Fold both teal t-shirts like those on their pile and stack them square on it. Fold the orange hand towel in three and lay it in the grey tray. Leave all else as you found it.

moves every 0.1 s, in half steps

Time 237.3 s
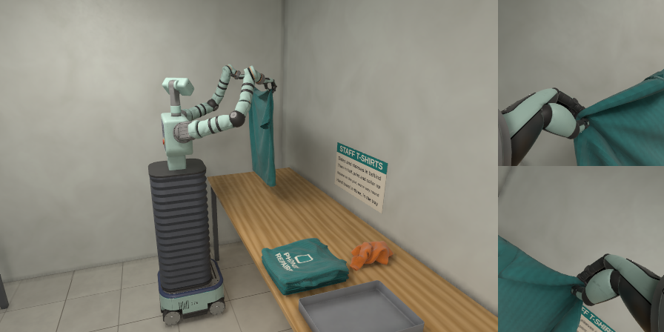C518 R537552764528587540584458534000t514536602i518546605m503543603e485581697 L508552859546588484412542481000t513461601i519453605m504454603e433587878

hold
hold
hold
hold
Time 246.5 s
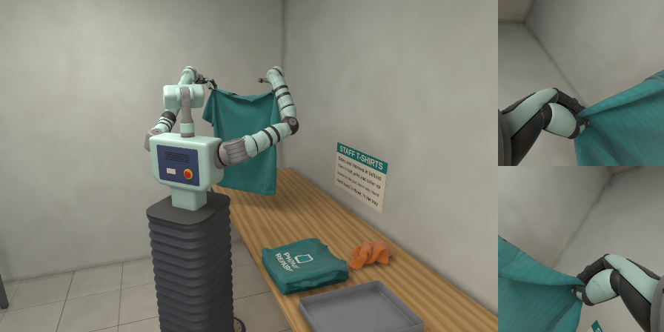C518 R538552727491587548534458584000t514536602i518546605m503543603e550581642 L450552772543588521452542423000t514461602i519453605m504454603e384587731

hold
hold
hold
hold
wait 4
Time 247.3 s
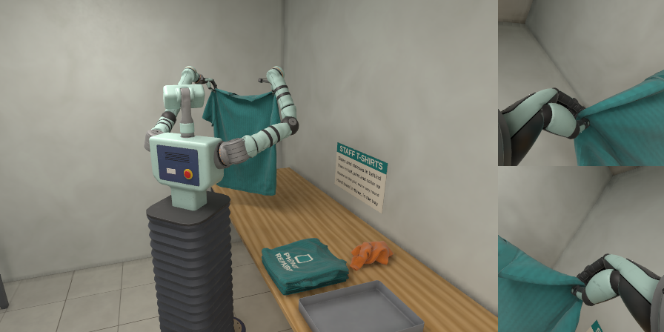C518 R538552727491587548534458584000t514536602i518546605m503543603e550581642 L450552772543588521452542423000t514461602i519453605m504454603e384587731

hold
hold
hold
hold
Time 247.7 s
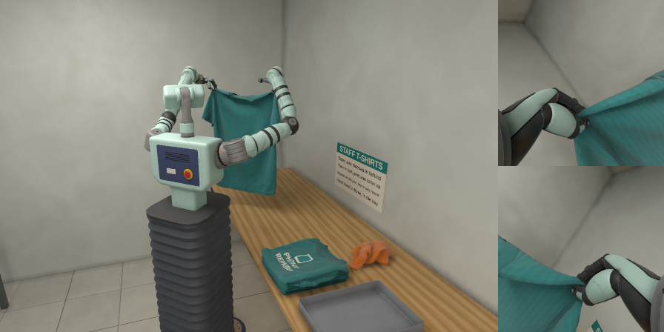C518 R538552727491587548534458584000t514536602i518546605m503543603e550581642 L450552772543588521452542423000t514461602i519453605m504454603e384587731

hold
hold
hold
hold
